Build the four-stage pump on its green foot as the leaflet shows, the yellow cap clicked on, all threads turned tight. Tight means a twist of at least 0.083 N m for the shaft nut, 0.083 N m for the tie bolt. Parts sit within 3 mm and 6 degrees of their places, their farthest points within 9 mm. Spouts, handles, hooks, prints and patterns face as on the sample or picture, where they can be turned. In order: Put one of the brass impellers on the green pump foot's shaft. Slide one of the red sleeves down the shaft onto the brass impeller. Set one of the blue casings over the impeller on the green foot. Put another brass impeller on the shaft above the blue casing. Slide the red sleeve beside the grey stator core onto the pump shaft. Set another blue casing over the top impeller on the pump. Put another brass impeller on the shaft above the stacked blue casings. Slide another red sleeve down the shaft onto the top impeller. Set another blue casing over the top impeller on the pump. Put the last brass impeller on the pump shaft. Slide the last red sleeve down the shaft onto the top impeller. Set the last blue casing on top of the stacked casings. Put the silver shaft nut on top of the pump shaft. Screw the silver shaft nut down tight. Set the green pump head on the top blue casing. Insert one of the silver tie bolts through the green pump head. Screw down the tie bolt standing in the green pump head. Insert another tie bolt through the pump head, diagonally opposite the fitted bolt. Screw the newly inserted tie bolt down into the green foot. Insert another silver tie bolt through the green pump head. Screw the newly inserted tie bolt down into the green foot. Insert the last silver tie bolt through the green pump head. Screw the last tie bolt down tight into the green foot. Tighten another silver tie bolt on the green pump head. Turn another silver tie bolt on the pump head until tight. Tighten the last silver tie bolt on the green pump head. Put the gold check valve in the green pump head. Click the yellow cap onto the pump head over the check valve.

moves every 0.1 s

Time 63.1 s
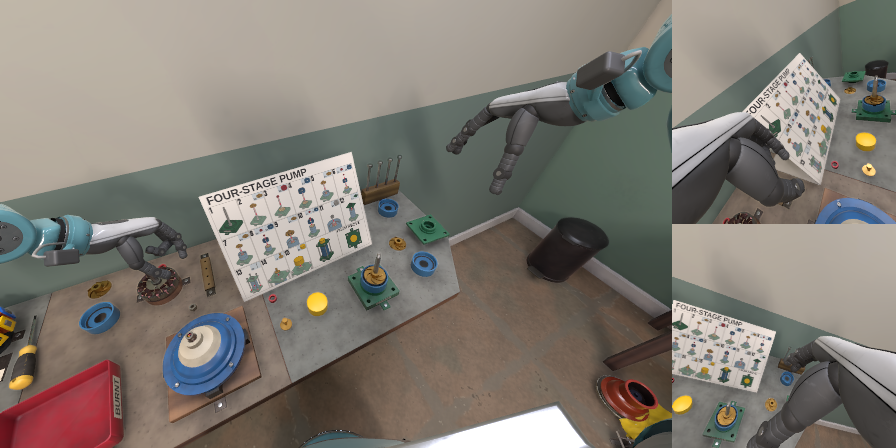C546 R554557338467594492479500598096t515488623i521606624m504606625e615564287 L420601320533594492477500403018t515476624i515430625m506457575e368550235

B477510565
B478510563
L501500500 B481509556
B485507544
B490505529
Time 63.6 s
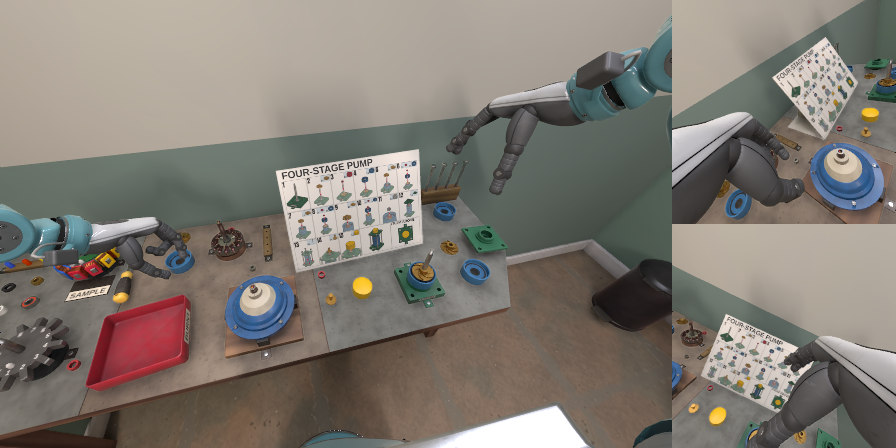C546 R554556338467594493479500598096t515488623i521606624m504606625e616564287 L421601321533594492476500403018t515476624i515430625m506457575e368550236

B496502513
hold
hold
hold
hold
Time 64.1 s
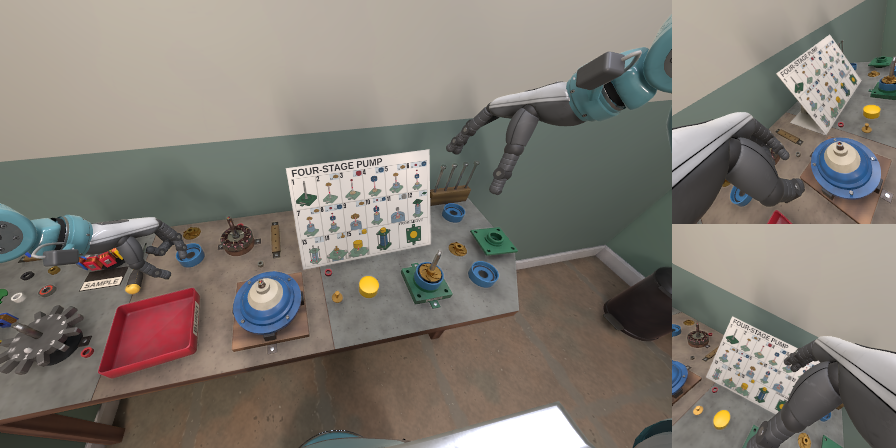C546 R554557338467594493479500598096t515488623i521606624m504606625e615564287 L420601320533594492476500403018t515476624i515430625m506457575e368550235

hold
hold
hold
hold
hold
R500503500 L500503500e500507499
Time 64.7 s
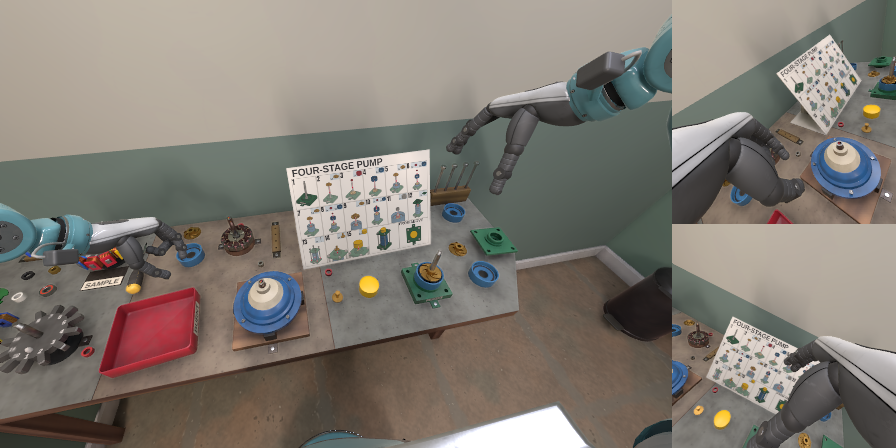C546 R554557338467594493479500598096t515488623i521606624m504606625e615564287 L420601321533594492476500403018t515476624i515430625m506457575e368550236

R500508501e504504498 L500508500e500515500
R500515501e506508498 L500515500e500522500
R500520501e506514498 L500520501e500528500
R500525500e505518497 L500525501e500531500
R500527500e506518495 L500527500e500530501
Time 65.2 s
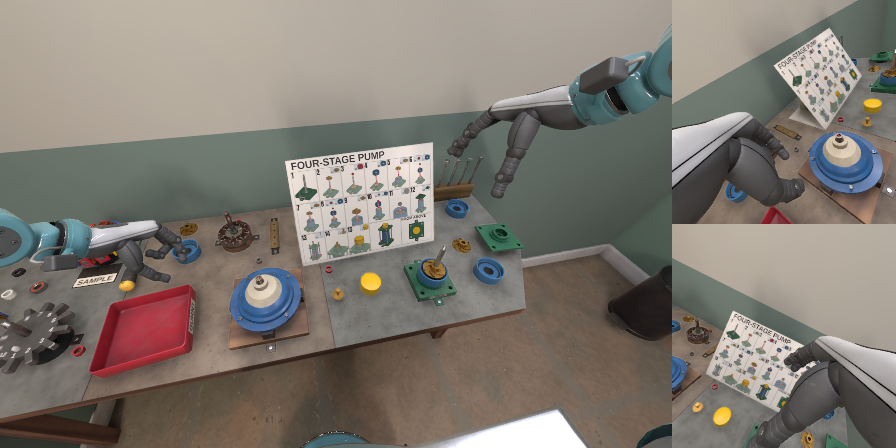C546 R554558336467594493479500598096t515488623i521606624m504606625e618562284 L421602319533594492476500403018t515476624i515430625m506457575e368554234

R500525500e505518497 L500525500e499527501
R500523500e504518499 L500524500e499527501
R500522501499500500500e503518500 L500522500e499527501
R500521500e503517500 L500521500499500500500e499524501
R500519500e503516500 L500519500e499522501
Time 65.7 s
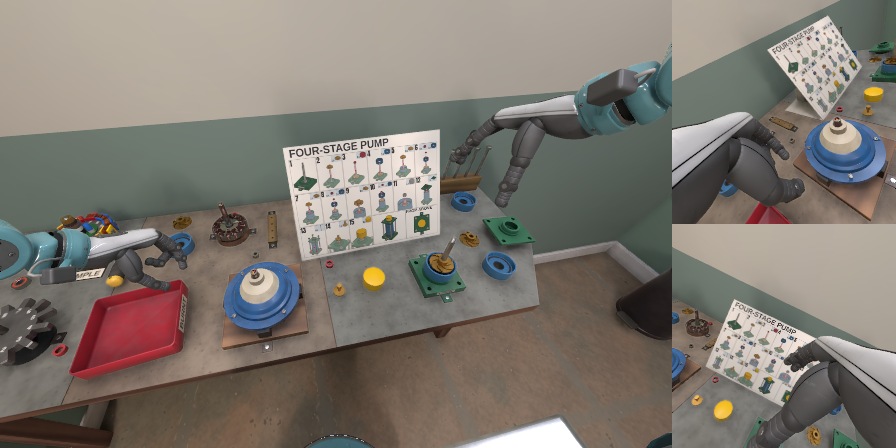C546 R555559333467594492479501598096t515488623i521606624m504606625e621560280 L422604315533594491476500403018t515476624i515430625m506457575e369557231

R500519500e503515500 L500518500e498521501
R500520500e504516500 L500520500e498522500
R500521500e504517500 L500521500e498524501
R500522500e504518499 L500522500e498525500
R500521500e504517499 L500521500e498524500
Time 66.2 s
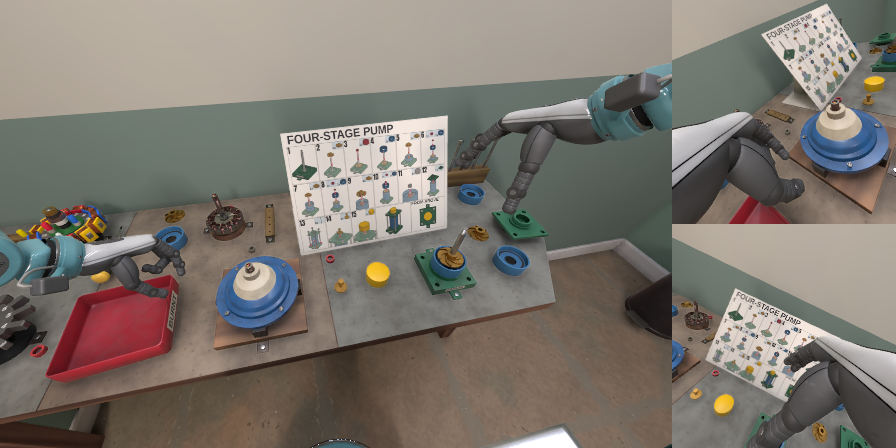C546 R555559329467594492479501598096t515488623i521606624m504606625e624558275 L422603311533594491476499403018t515476624i515430625m506457575e369558227

R500521500e504517498 L500522500e498524500
R500521500e504516499 L500521500e498523500
R500520500e504516499 L500520500e498523500
R500518499e504515499 L500518500e498522500
R500514499e504512499 L500514500e498521500
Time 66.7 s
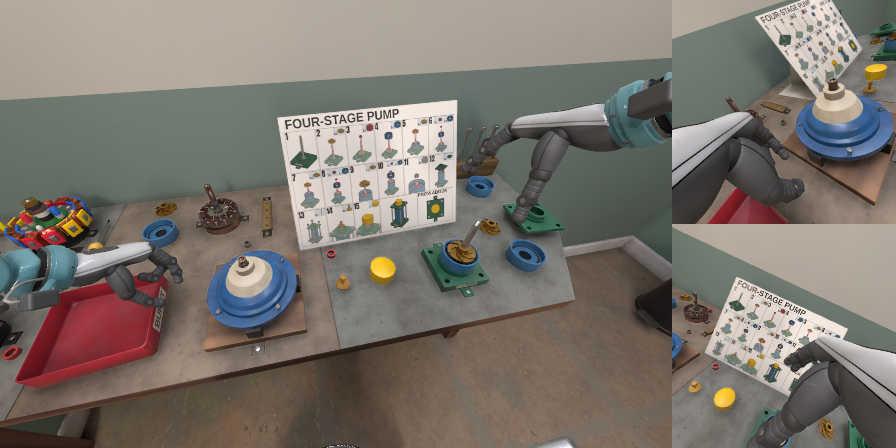C546 R556558324467594492479501598096t515488623i521606624m504606625e627555270 L423603307533594491476499403018t515476624i515430625m506457575e369559223

R500509499501500500500e504507499 L500509500501500500500e498517500
Re503501498 L500503499e499509499
hold
hold
hold
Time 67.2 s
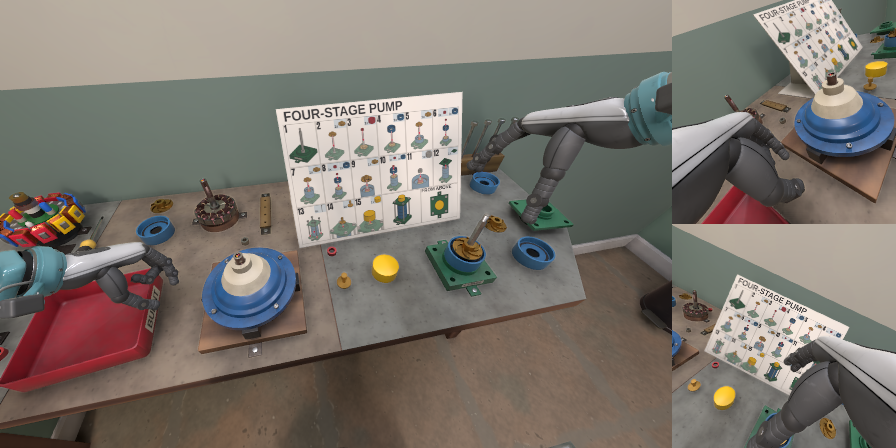C546 R557556322467594493479500598096t515488623i521606624m504606625e628552268 L424600305533594492476500403018t515476624i515430625m506457575e369559221

R500501500
hold
L494500499
L485499497
L474498494500501500500
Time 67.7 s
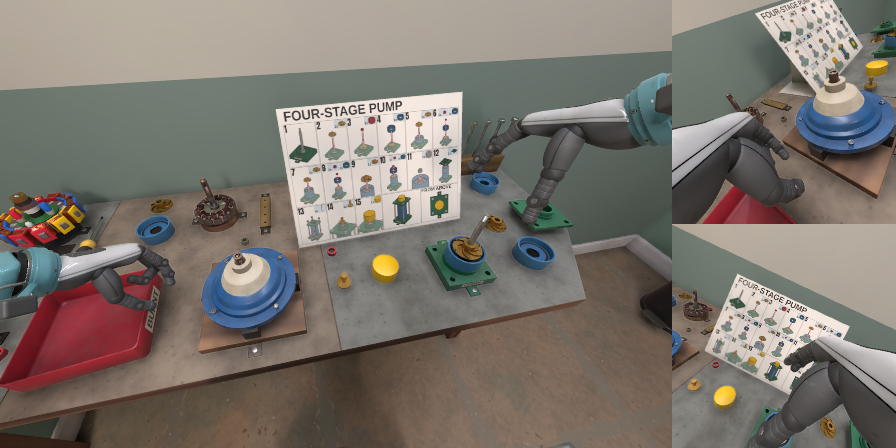C546 R557556322467594493479500598096t515488623i521606624m504606625e628552268 L421600304533594492476500403018t515476624i515430625m506457575e368557219

L464497491
L455495490500501500500
L450495489
L447495488500501500500
L447495487499502500500
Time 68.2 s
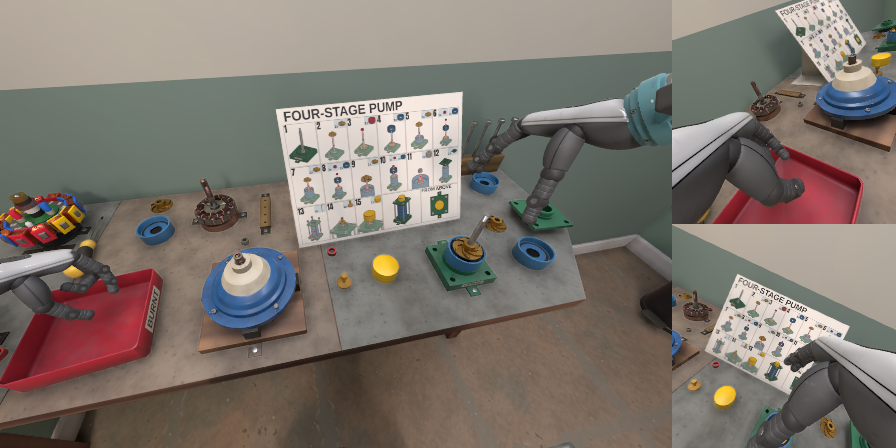C546 R557556322467594493479500598096t515488623i521606624m504606625e628552268 L398598299533594492474500403018t515476624i515430625m506457575e366547209

L446496487
L446499488500502500500
L447503488
L447506488500502501500
L450509488
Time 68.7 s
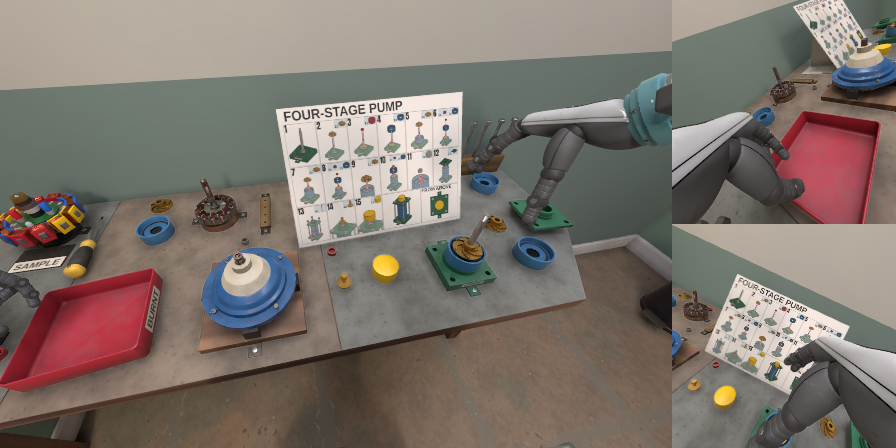C546 R557556322467594493479500598096t515488623i521606624m504606625e628552268 L370598292533594490471500404018t515476624i515430625m506457575e366545207

L455513489
L461516491499501500500
L467518493
L473517494499501501500
L478515495
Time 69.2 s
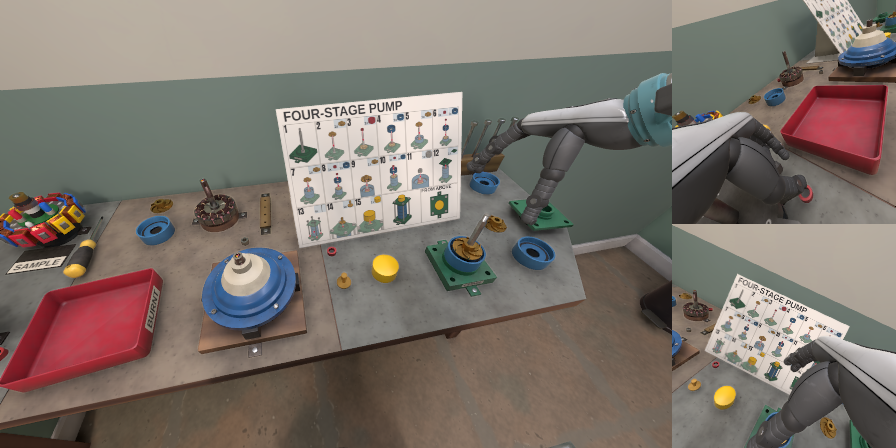C546 R557556322467594493479500598096t515488623i521606624m504606625e628552268 L351605287534593490469501405014t523473623i515430625m506457575e367553215

L483514496t493505501
L488512497t488509502
R497500501 Lt484507502i499500500
Lt485502501i499505499m500500498
Lt486497500i500510498m500500497
